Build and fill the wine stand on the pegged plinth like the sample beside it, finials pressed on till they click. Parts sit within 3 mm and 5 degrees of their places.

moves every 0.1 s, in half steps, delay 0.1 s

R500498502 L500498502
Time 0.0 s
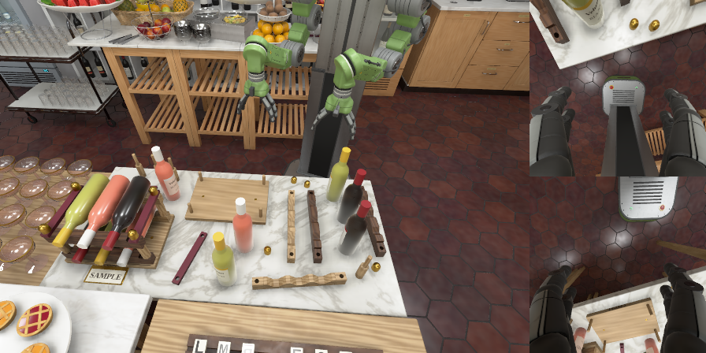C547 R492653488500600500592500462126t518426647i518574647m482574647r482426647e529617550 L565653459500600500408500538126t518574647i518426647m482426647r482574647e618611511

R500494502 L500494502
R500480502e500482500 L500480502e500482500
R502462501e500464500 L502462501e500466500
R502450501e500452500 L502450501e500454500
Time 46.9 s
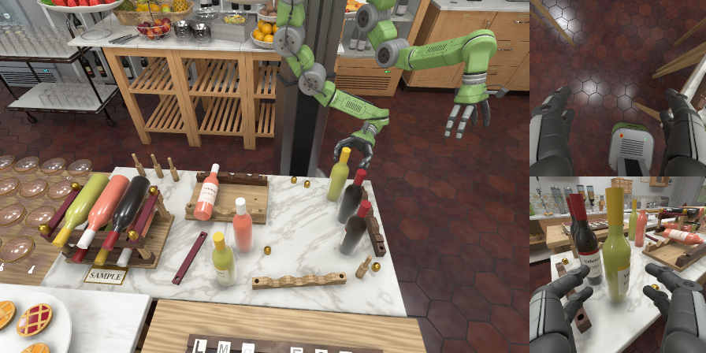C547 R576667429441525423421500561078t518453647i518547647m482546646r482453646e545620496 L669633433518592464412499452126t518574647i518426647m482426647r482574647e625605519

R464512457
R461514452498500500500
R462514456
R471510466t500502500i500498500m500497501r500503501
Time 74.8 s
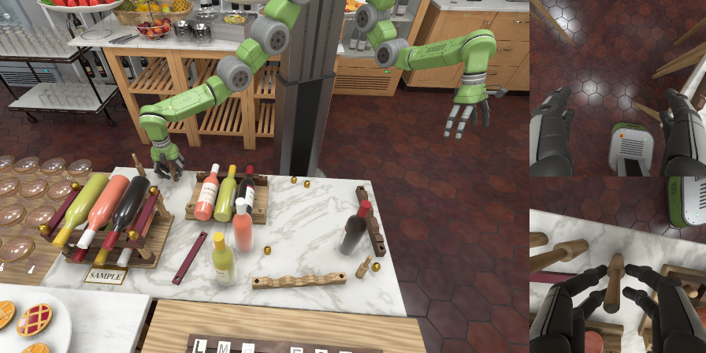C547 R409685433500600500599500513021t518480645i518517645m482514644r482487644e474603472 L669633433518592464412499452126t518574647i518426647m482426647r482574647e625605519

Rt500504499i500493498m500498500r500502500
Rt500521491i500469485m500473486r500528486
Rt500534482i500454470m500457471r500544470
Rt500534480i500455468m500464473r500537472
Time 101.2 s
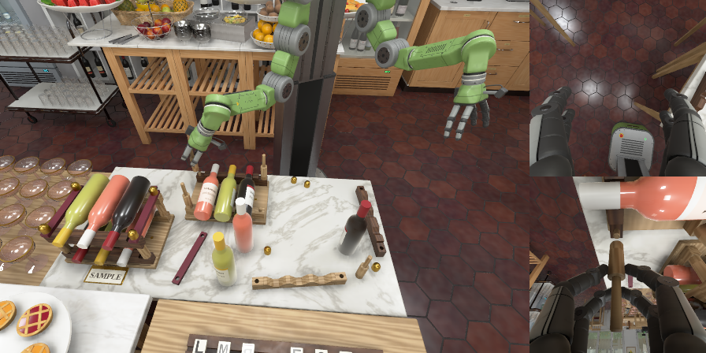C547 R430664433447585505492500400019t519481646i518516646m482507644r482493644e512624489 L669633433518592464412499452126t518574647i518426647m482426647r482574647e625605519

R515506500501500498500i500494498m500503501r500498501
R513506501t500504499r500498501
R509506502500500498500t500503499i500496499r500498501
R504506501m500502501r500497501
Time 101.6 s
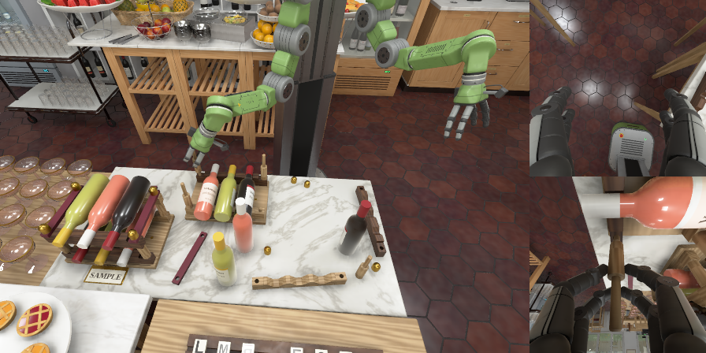C547 R433665433449586505492501400020t519480647i518516646m482509644r482491645e512624489 L669633433518592464412499452126t518574647i518426647m482426647r482574647e625605519

R500506502t500502499i500497499m500503501r500497501
R500506502
R501506504
R501508504t500505499i500494498m500497499r500502499
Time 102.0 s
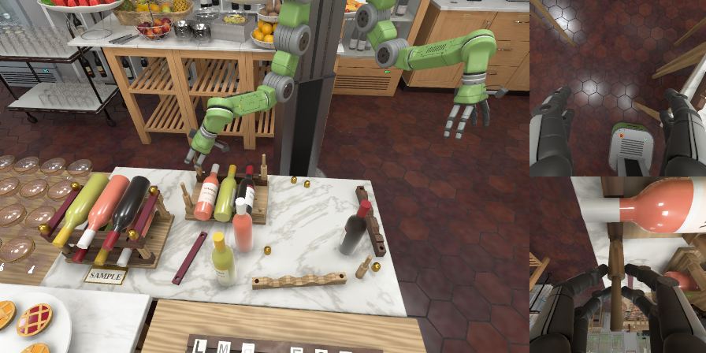C547 R433666432449586505492501400021t519480647i518517647m482511645r482489646e512624489 L669633433518592464412499452126t518574647i518426647m482426647r482574647e625605519

R500510502t500508498i500489496m500492497r500507497
R500512502t500509497i500487495m500491496r500509496
R500512502i500489496m500495498r500505498
R500510502t500506498i501491497m500500501r500501500
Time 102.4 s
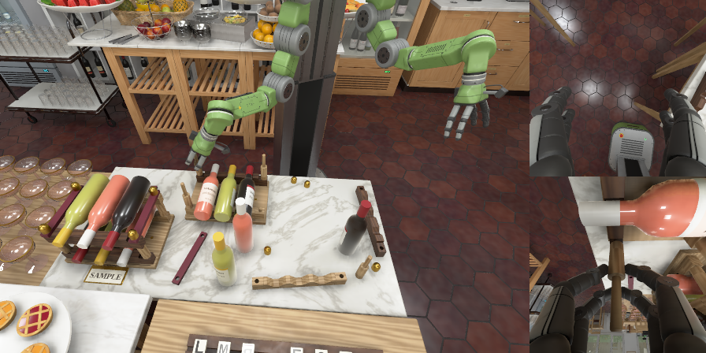C547 R433669433449586505492501400019t519481646i518516646m482506643r482493644e513624489 L669633433518592464412499452126t518574647i518426647m482426647r482574647e625605519

R500506502t500504499i501493498m500502501r500498501
Rt500503499i501495498m500503501r500497501
Rt500503499i501496499m500503501r500497501
Rt500502499m500503501r500497501
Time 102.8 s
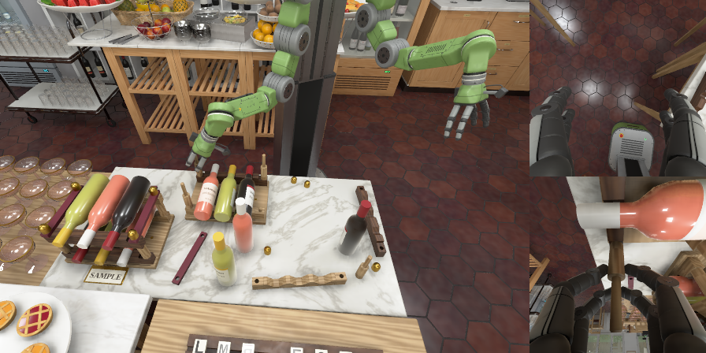C547 R433670433449586505492501400020t519481647i518516646m482508644r482492644e513624489 L669633433518592464412499452126t518574647i518426647m482426647r482574647e625605519

Rt500502500i500497500
R500500502t500501500i500499500m500499500r500501500
R500498502t500499500i500501500
Rm500500499r500500499
Rt500498500i500502500m500502500r500498500
Rt500498500i500503500m500503500r500497500
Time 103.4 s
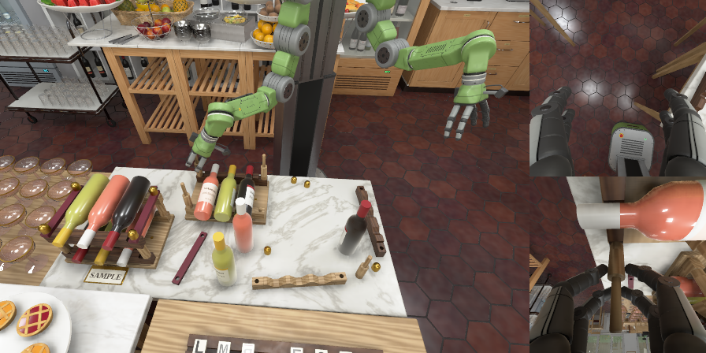C547 R433670432449586505492501400023t519479647i518518647m482509645r482490644e513624489 L669633433518592464412499452126t518574647i518426647m482426647r482574647e625605519

Rt500495500i500505500m500508501r500492501
Rt500498500m500510501r500490501
Rm500510501r500490501
R500496502t500501500m500507501
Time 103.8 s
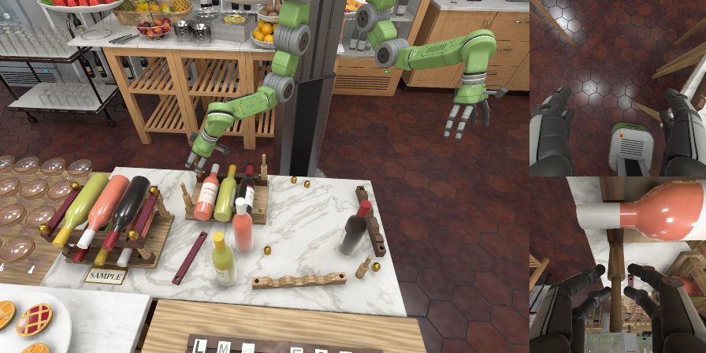C547 R433670432449586505492501400031t519475647i518522647m482518646r482482645e513624489 L669633433518592464412499452126t518574647i518426647m482426647r482574647e625605519

R500482502r500496501
R500466502
R500446502
R505434503t500498500i500502500m500503500r500498500e494498493
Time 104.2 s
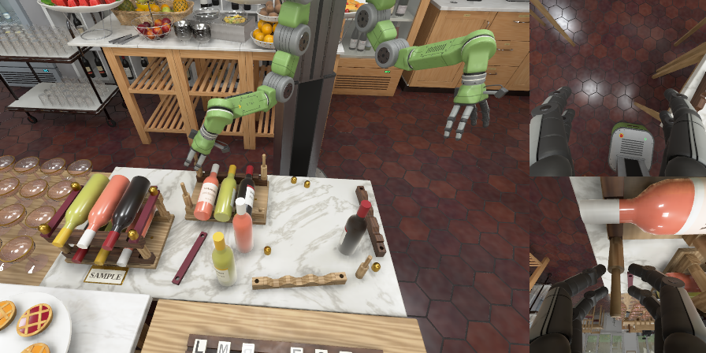C547 R433666432449586505492501400031t519476647i518523647m482523646r482477646e513624489 L669633433518592464412499452126t518574647i518426647m482426647r482574647e625605519

R520428497502496500500r500498500e498498492
R539434492503490497500i500502500r500498500e503498495
R569452480505482495500e515496502
R594474474506478492500e523500511
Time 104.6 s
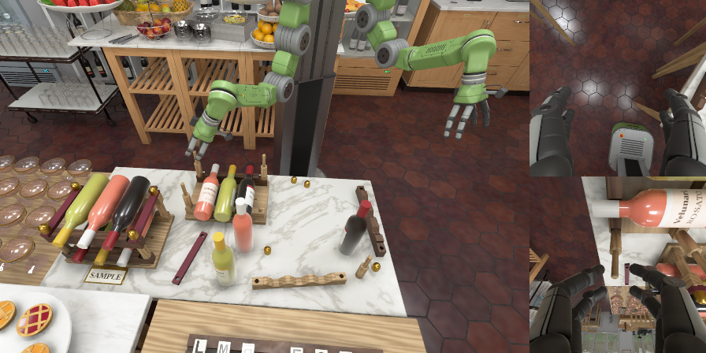C547 R438652431450586503497502400035t519474647i518525647m482525646r482475647e512623488 L669633433519592464412499452126t518574647i518426647m482426647r482574647e625605519

R610488470506474492500e528502513
R612496469506472492500
R612500471508470492500
R610500470508470490500
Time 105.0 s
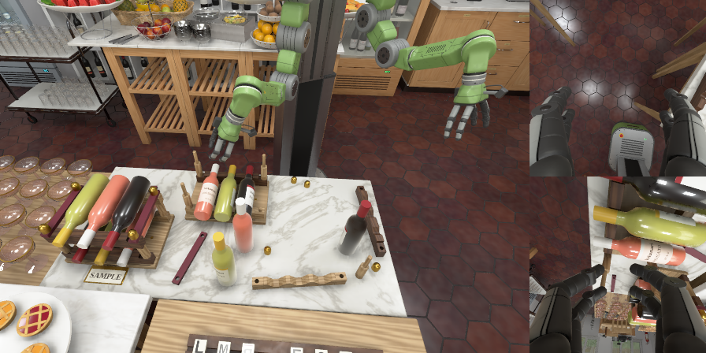C547 R460650425454589498516506401035t519474647i518525647m482526646r482475647e518624491 L669633433519592464412499452126t518574647i518426647m482426647r482574647e625605519

R610500470508468490500
R610502470510466489500
R610502470509466487500
R610500470509466487500
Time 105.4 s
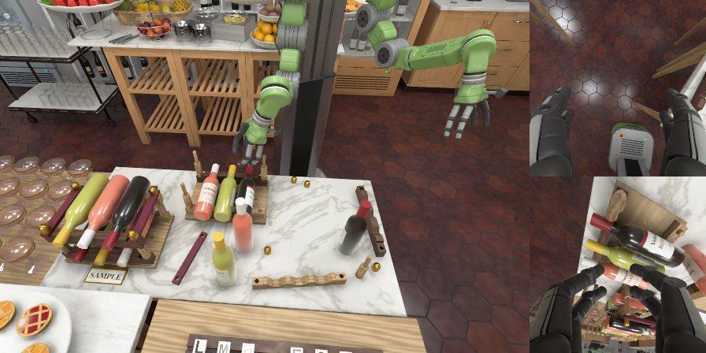C547 R483650418460592494538511408035t519474647i518525647m482526646r482475647e521623492 L669633433519592464412499452126t518574647i518426647m482426647r482574647e625605519

R610504470510466489500
R611508468510464489500
R609514468507464488500
R610518470509464487500
